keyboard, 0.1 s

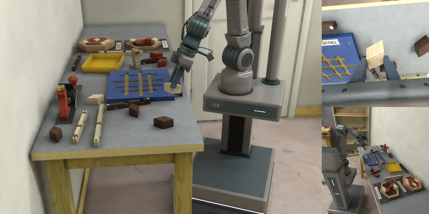R 36 546 1291, -40 92 -5, 9 -1 -100, 34. Base. Camera 648, -1 45 89, 100 2 0

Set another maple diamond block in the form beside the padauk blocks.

> a13 r8 w18 e2 x3
